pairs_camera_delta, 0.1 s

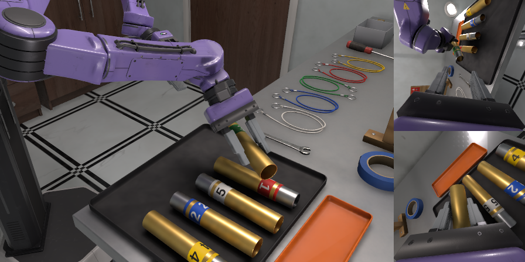R 114 45 727, 48 88 -4, -87 47 -13, 38. L -33 -133 888, 60 71 -38, -31 64 70, 52. Camera 553, 0 -83 -56

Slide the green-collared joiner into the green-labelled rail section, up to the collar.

R: position x=+37 y=+2 z=+7 rotation rx=-4.5 ry=-11.6 rz=-2.4 grip=-10 | L: position x=+0 y=+0 z=+0 rotation rx=-0.1 ry=+0.1 rz=+0.0
